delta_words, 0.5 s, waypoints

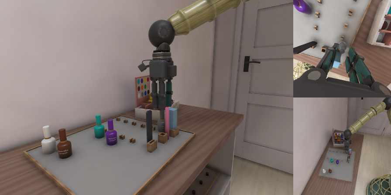R 51 138 551, 0 100 0, 56 0 83, 31. Camera 256, -1 21 98, 100 3 0

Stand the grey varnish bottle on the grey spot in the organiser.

R down 27 away 1 tipaway 0
